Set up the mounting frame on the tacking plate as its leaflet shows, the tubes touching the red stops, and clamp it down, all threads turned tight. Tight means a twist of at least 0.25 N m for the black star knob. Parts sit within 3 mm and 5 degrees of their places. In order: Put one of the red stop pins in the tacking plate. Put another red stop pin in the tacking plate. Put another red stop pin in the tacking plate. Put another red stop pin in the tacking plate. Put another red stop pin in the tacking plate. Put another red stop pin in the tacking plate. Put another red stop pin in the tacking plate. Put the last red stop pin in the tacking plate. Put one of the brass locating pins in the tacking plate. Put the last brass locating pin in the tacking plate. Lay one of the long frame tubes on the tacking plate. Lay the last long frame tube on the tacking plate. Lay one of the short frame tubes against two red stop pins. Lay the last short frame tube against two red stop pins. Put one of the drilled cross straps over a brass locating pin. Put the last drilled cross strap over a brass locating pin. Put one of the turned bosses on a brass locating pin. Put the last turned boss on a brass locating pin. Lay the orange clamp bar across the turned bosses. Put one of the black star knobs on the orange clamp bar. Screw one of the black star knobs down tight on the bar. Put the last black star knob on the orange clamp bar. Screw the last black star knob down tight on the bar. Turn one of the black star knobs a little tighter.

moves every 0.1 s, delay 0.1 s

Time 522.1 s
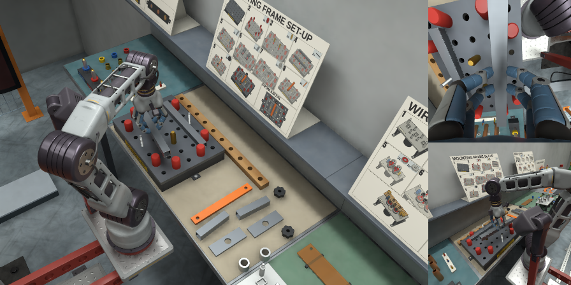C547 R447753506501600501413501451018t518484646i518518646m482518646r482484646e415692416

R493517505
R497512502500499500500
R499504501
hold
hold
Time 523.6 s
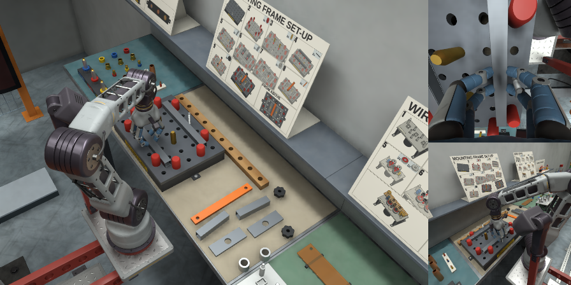C547 R443771508499600501418500443018t518484646i518518646m482518646r482484646e418691418

hold
R500500500t500516494i500476490m500476490r500523490
Rt500501500i500499500m500499500r500501500
Rt500499500i500501500m500501500r500499500
hold
Rt500500499r500500499
Rt500500499i500500499m500500499
Rt500496500i500504500m500504500r500496500
Rt500494500i500506500m500506500r500493500
Rt500494500m500505500
Rt500497500i500502500m500502500
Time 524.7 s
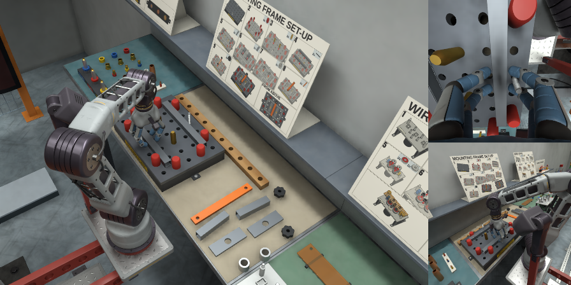C547 R443771508499600501418499443032t518477646i518524646m482524646r482477646e418691418

R500494500r500499500
R500484500
R500471499
R502460498
R507461495499503500500
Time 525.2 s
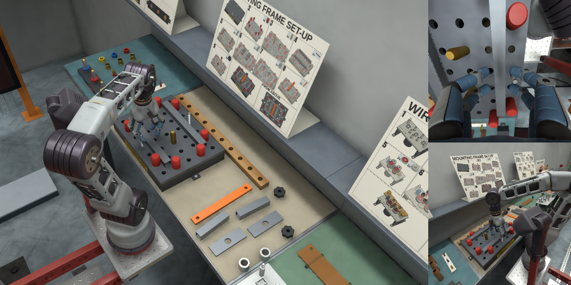C547 R443762507499600501418500443035t518475646i518526646m482526646r482475646e417692416

R513471491499506500500
R520484486499511500500
R526495481500515500500
R531504478500518500500
R534509476499519499500
